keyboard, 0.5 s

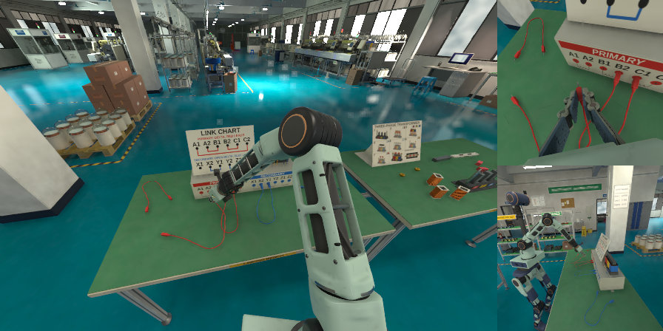R -177 644 557, -42 82 39, 69 1 73, 12. Base. Camera 751, 0 61 79, 100 0 0

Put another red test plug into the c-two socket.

> d92 f17 w36 e22 x12
